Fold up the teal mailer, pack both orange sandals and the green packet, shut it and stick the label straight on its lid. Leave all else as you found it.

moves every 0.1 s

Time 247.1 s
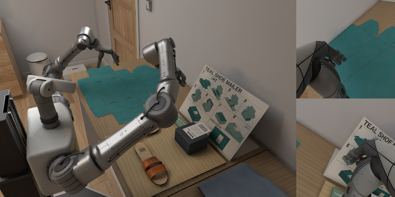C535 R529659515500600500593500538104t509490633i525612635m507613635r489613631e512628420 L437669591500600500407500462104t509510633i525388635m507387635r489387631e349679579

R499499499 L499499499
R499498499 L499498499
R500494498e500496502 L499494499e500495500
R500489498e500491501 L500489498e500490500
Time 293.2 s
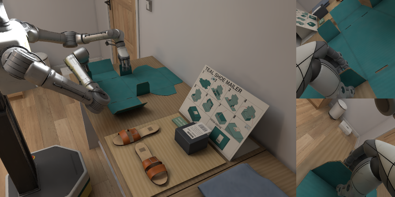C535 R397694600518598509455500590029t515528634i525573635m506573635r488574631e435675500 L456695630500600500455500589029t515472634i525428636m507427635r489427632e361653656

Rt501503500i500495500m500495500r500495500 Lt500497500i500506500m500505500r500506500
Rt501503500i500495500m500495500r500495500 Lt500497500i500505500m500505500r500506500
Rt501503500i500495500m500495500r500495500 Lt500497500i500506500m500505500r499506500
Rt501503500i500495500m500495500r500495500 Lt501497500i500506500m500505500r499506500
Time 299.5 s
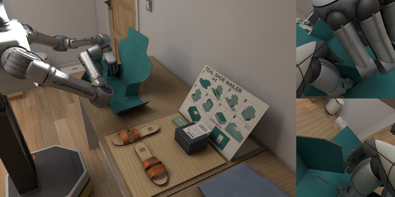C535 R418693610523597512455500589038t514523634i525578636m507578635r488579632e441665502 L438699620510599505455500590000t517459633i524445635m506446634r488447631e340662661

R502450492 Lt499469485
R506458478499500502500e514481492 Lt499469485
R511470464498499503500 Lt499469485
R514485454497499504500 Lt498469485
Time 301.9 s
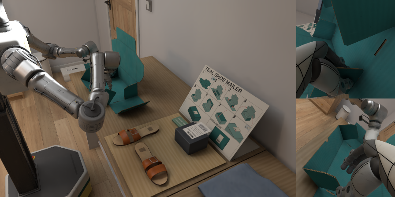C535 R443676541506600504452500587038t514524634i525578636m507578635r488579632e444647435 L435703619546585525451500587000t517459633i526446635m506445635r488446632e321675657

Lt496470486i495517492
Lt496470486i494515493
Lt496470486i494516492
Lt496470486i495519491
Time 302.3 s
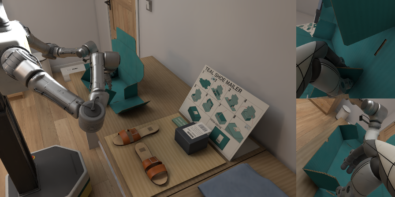C535 R443676541506600504452500587038t514524634i525578636m507578635r488579632e444647436 L435703619546585525451500587000t517459633i525446635m506445635r488446632e321675657

R500504499500499500500 Lt496470486i494517492
R501514499500498500500 Lt496470486i493515493
R502521500 Lt496470486i494516492
R501523500500499499500 Lt496470485
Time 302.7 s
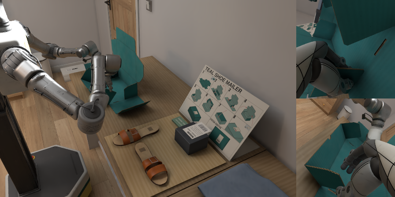C535 R444681541506600504450500587038t514524634i525578636m507578635r488579632e442650435 L435703619546585525451500587000t517460633i529447635m506446635r488446632e321675656

R499521500 Lt496469485i492513494
R499517500 Lt496469486i493514493
R500512499 Lt496470486i494517492
R499505499 Lt495471486i497522488
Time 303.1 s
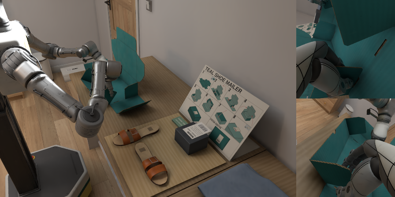C535 R444689541507600504449500586038t514524634i525578636m507578635r488579632e440653435 L435703619546585525452500587000t517458633i522445636m506445635r488447632e321675656

Lt495472487
Lt495471486i495520489
Rt501503500i500496500m500496500r500496500 Lt495470486i495519490
R500499500t501505500i500494500m500495500r500494500 Lt495471486
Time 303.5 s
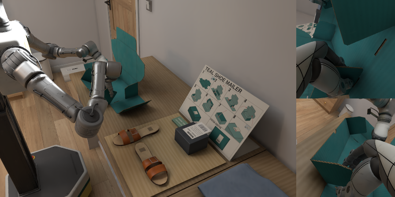C535 R444689541507600504449500586038t514524634i525578636m507578635r488579632e440654435 L435703619546585525451500587000t517459633i525446635m506446635r488447631e321675656

Ri500494500m500495500 Lt495471486
Rt501504500i500494500m500495500r500494500 Lt495471486
Rt501503500i500494500m500495500r500494500 Lt495471487
Rt501503500i500494500m500495500r500494500 Lt495471487
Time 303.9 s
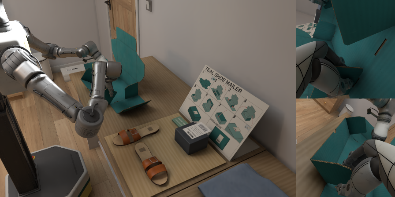C535 R444689541507600504449500586024t515529634i525569636m507570635r488570632e440654435 L435703619546585525451500587000t517459633i525446635m506446635r488447631e321675656

Rt501504500i500494500m500495500r500494500 Lt494471487
Ri500494500m500495500r500494500 Lt494471487
Rt501504501i500494500m500495500r500494500 Lt494471487
Rt501504501i500493500m500495500r500494500 Lt494471487
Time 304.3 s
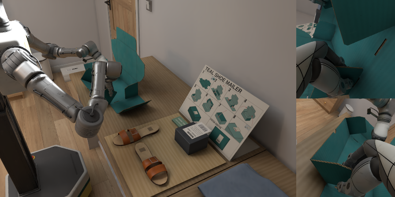C535 R444689541507600504449500586013t516533634i525562636m507564635r488563632e440654435 L435703619546585525451500587000t517459633i525446635m506446635r488447631e321675656

Rt501505500i500493500m500495500r500494500 Lt494471487
Rt501506500m500495500r500494499 Lt494471487
Rt501506500m500494500 Lt494471487
Rt500502500i499497499m500498500 Lt494471487
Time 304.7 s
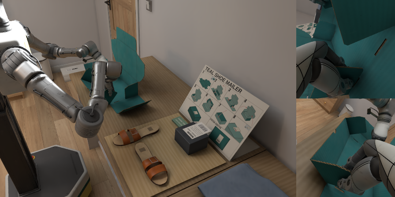C535 R444689541507600504449500586002t517539635i526556636m507558636r488556631e440654435 L435703619546585525451500587000t517459633i525446635m506446635r488447631e321675656

Rt501513495i497490496m500497498r500496500 Lt494471487
Rt503525489i496482493m499495496 Lt494471487
Rt504534483i495478490m499492495 Lt494471487
Rt504533484r501494497 Lt494471487
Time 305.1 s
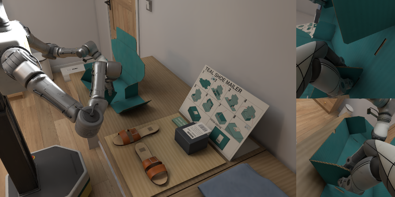C535 R444689541507600504450500586000t517541634i529554636m506555634r488554632e440654435 L435703619546585525451500587000t517459633i525446635m506446635r488447632e321675656

R501500503499500502500t504534483i490479489m500493497 L498500501t493471487
R506502510498500504500t504534484i493478489r501493497 L497500503t493471487
R510505518497500506500t504534484r500494497 L496500506500499500500t493471487
R511508522495500508500t504534484r500493496 L494500510t493471487r501507496
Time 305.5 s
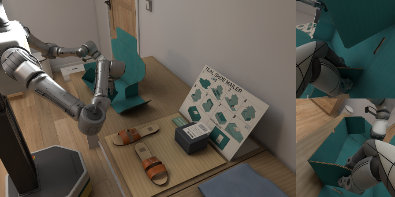C535 R446690545501600501450500586000t517541634i526553635m507555634r489555633e443654441 L434702620546585526451500587000t517459633i525446635m506445635r488446632e320674657

R510512523495500508500t504534483i493480490r500490495 L492500513t493471486i495518491r501509496
R509515524495500507500t504534484i494481491 L491501515500499500500t493471486
R506518523496500506500t504534484r501487494 L490501515t493471486r500510495
R503520521498500504500t504534484i494483492r501486493 L491501514t493471487r500511494
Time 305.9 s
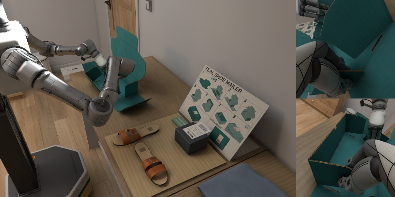C535 R450694555490599493449500586000t517540634i524552635m507556635r488558634e448655455 L431702625546585526451500587000t517460633i525447635m506445635r489444633e315672660

R501519516t504534484 L493501512500498500500t493471487i496516492
R500516510500501500500t504534484 L495501509t493470486
R500512504t504535483 L497502506501498499500t493471487
R500508499t504535484i494485493 L499502502502499496500t492471486i497517491
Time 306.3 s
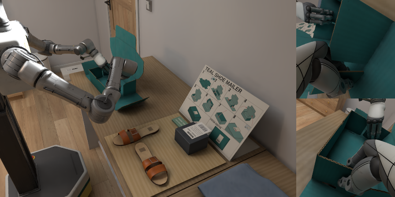C535 R451698560487599492449500586000t517540634i526551635m507555635r489558633e448657461 L429702628546585526450500587000t517460633i523447635m506444635r488443632e312671661

R500505496t504535484 L500503499503499495500t492471487
R500505495t504535484 L501503498503499494500t492471487
R499505496t504535483 L501503498503499494500t492471487i497516492
Rt504535483 L500502499503499494500t492471487
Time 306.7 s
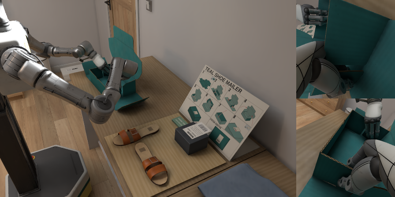C535 R452698559487599492449500586000t517540634i525552635m507555635r489556632e448657460 L429703628552580530450500587000t517460633i524447634m506445635r488444632e310674658

Rt504535483 L499502500504499493500t492471487
Rt504535483 L499503500504499493500t492471487i497517492
Rt504535483 L499503500504499493500t492471487
Rt504535483 L499503500504500493500t492471487
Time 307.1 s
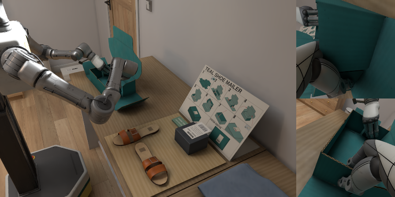C535 R452699559487599492449500586000t517540634i525552635m507555635r489555632e448657460 L429703627557575534450500586000t517460633i524447635m506445635r488444632e306677655

Rt504535483r500489494 L500504499504500493500t492471487
Rt504535483 L503505496t492471487i497516492
Rt504535484 L504506493503499495500t492471487
Rt504535483 L505507492504499494500t492471487
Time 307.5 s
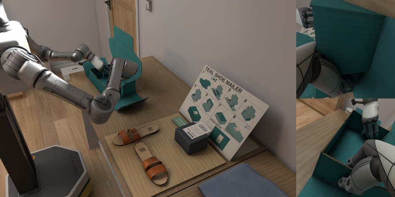C535 R452699559487599492449500586000t517540634i525552635m507554634r489555632e448657460 L430703626560572535450500586000t517460633i524447635m506446635r488447631e307679653

Rt504535483i495485493r500489494 L504507494503500494500t504468485i496518491m499509495r501505498
Rt504535483m499494497 L502507497t504468485
Rt504535483 Lt504468485
Rt504535483i494487494 Lt504468485i495518491
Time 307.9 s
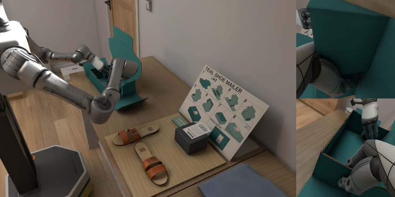C535 R452699559487599492449500586000t517539634i527551635m506554634r488554632e448657460 L431703624561571536450500586000t517460633i526446635m505447635r489448631e308681652

Rt504535483 Lt504468485
Rt502519493i497493497m500497498r501495497 L500508500503500494500t503472488i495516492m501506496
R499502499t500499500i504498499m500499500r500499500 L501508499504499493500t503474490i496515493m501505497r500503499
R499501499i503499500m500500499r500500499 L501509499t502476491i496514494r500502499
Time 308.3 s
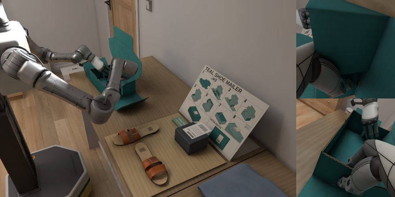C535 R452699559488599492449500586000t517539634i526553635m506555635r488555632e448657460 L431703624562570536449500586000t517459633i525445635m506447635r489448631e308681651

R499499499t500499500i501500500m500501500r499500500 Lt502477491i496513494m499505497
R499492498501500499500r500501500 Lt502480492m499505497
R500482497502500499500t500499500i501500500m500501500r500501500 L500510500503500494500t502480492
R501469496504499498500t499496500i501504500m500505500r500505500 Lt502481492i498514494
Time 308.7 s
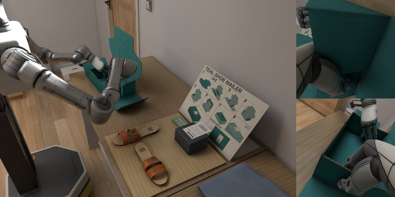C535 R451697558488599493449500586002t516537635i528554636m506556635r488557632e448656458 L432703624562570536449500586000t517458633i523444636m506446635r489448631e308681651

R502457495505499497500t499493500i499512499m500510500r501509499 Lt502481493
R508456488508499499500t500499500i499508500m500505500 Lt502482493m500505497
R518466476512499502500t500499500i498510498m500504501r501506499 Lt502482493
R526481465515500505500t500497499i497507499m500505500r500505500 Lt502482493i498513494
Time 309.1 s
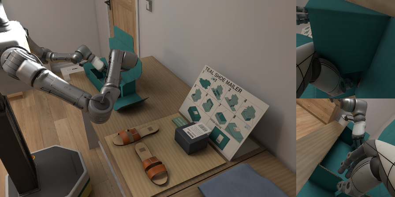C535 R455679553490599506448490585014t516533635i528565635m506564635r489566631e449650450 L432703624562570536450500586000t517458633i524444636m506446635r489448631e308681651

R532494459517500508500t499492500i498508500m500508500r500507500 Lt502482493
R534502457517500509500t498490500i499508501m500510500r500509500 Lt502482493
R534505457517500509500t498489500i500509501m500511500r500510500 Lt502482493
R533505458517501509500t498490500i499510500m500511500r500510500 Lt502482493
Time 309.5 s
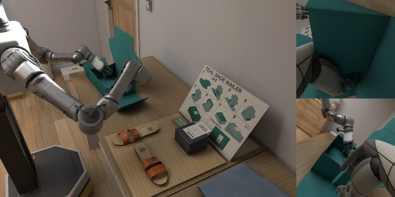C535 R469678536479593531451462579035t514524634i525575635m506575635r489576631e441653436 L432703624562570536450500586000t517458633i524444636m506446635r489448631e308681651

R532507459516501509500t499494500r500507500 Lt502482493
R527514464516500509500t500498500 Lt502482493
R519524474516500510500t500501500i500501500 Lt502482493
R508531488514500509500t501507500i500496500m500496500r500496500 Lt502482493
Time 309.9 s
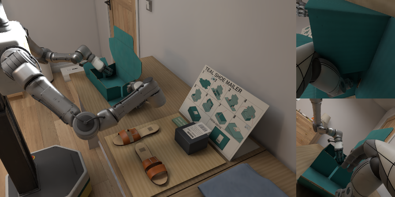C535 R480683522467578553458438566048t513518634i525582635m506582635r489583631e437660436 L432703624562570536450500586000t517458633i524444636m506446635r489448631e308681651

R498534504510500507500m500495500r500495500 Lt502482493
R490534515507500505500i500496500m500495500r500495500 Lt502482493
R487530520505500504500t500503499i500499500m500499500 Lt502482493
R485525523503500502500t501508498i500496499m500498499r500496500 Lt502482493
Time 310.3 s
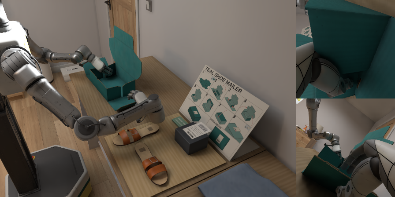C535 R477696526461568563464426557036t514525634i525578635m506577635r489577631e433670443 L432703624562570536450500586000t517458633i524444636m506446635r489448631e308681651

R483520526t500502500i500498500m500497500r500498500 Lt502482493
R485512522t500502500i500496500m500496500r500495500 Lt502482493
R492503513t500501501m500496501 Lt502482493
R497495505t500498500i500496500m500496500r500496500 Lt502482493
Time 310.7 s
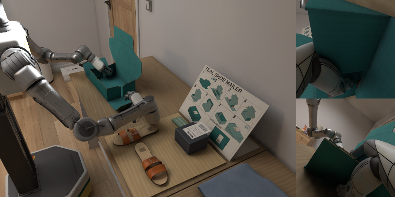C535 R472702535461567563465426557030t515527634i525574635m506573635r489572631e431675447 L432703624562570536450500586000t517458633i524444636m506446635r489448631e308681651

R498488503499500499500i500496500m500497500e503494496 Lt502482493
R498484504498500499500t500504499i500499500m500500499r500497500e504492494 Lt502482493
R497481505498500499500t501514497i500497499m500499499r500498500 Lt502482493
R495479507497500498500t502521495i499493498m500497499 Lt502482493
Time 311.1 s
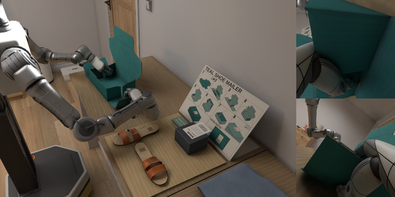C535 R471696536462569561464428558026t515528634i525571635m506571634r489569631e432672445 L432703624562570536450500586000t517458633i524444636m506446635r489448631e308681651

R494478510496500497500t502520495i499492498m500496499 Lt502482493
R492478512494500496500t501517495i499493498m500495499r500499500 Lt502482493
R490479514493500496500t500515496i500495499m500496499r500497500 Lt502482493
R488481516493500496500t499510498r500496500 Lt502482493
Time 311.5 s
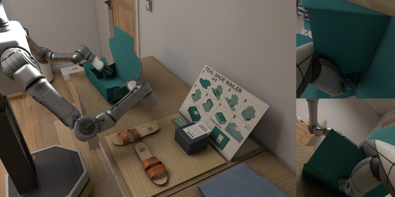C535 R468687540466576555460435565006t517542631i524562632m506566633r489568631e434668442 L432703624562570536450500586000t517458633i524444636m506446635r489448631e308681651

R488483517492500495500t498504500i500501501m500499501 Lt502482493
R489485518491500494500t498500500i500503501r500497500 Lt502482493
R489488518490500494500t497498501i501503502r500497500 Lt502482493
R491491514493500495500t499500500i501500500r500499500e510487503 Lt502482493
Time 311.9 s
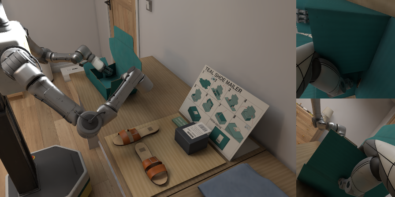C535 R465682546472585545455447572007t517541632i524563633m506565634r489564631e438663442 L432703624562570536450500586000t517458633i524444635m506446635r489448631e308681651

R493494509497500498500t500502499i500497499m500500499r500502500 Lt502482493
R499492500501500501500i499497499 Lt502482493
R507485489505500503500t501503499i499499499m500501499r500503500 Lt502482493
R515480476508500505500i500501500m500502500 Lt502482493
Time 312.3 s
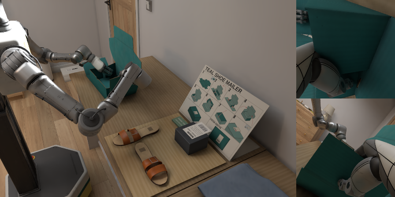C535 R464677547473586544455449573009t517538633i524562633m506565633r489566631e440660441 L432703624562570536450500586000t517458633i524444635m506446635r489448631e308681651

R522481465509500506500t500501499i500502500m500502500r500502500 Lt502482493
R526488459509500506500t500497499i500505500m500505500r500505500 Lt502482493
R527496457508500505500t498488501i500512501m500510501r500511500 Lt502482493
R527506457506500504500t497484502i501516502m500513502r500512500 Lt502482493
